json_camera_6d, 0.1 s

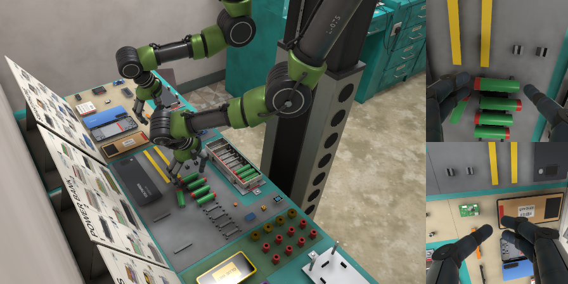R -226 -82 1251, -14 78 60, -81 26 -52, 11, tips 0 -15 145, 12 14 146, -12 14 147. L -77 104 1136, -1 74 67, 83 -36 42, 76, tips 0 47 145, 12 -46 146, -12 -46 146. Base. Camera 1670, 2 -74 -67
{"right": {"position": [-0.226, -0.082, 1.251], "rotation": [0.568, 0.563, -0.600, -0.811, 0.260, -0.523], "gripper": 0.011, "thumb": [0.000, -0.015, 0.145], "index": [0.012, 0.014, 0.146], "middle": [-0.012, 0.014, 0.147]}, "left": {"position": [-0.077, 0.104, 1.136], "rotation": [-0.554, -0.563, 0.614, 0.833, -0.363, 0.418], "gripper": 0.076, "thumb": [0.000, 0.047, 0.145], "index": [0.012, -0.046, 0.146], "middle": [-0.012, -0.046, 0.146]}, "base": [0.000, 0.000, 0.000]}

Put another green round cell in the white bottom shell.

{"right": {"position": [-0.226, -0.082, 1.251], "rotation": [0.568, 0.564, -0.600, -0.811, 0.260, -0.523], "gripper": 0.011, "thumb": [0.000, -0.015, 0.145], "index": [0.012, 0.014, 0.146], "middle": [-0.012, 0.013, 0.146]}, "left": {"position": [-0.076, 0.108, 1.139], "rotation": [-0.554, -0.563, 0.613, 0.832, -0.363, 0.419], "gripper": 0.076, "thumb": [0.000, 0.047, 0.145], "index": [0.012, -0.047, 0.146], "middle": [-0.012, -0.046, 0.146]}, "base": [0.000, 0.000, 0.000]}
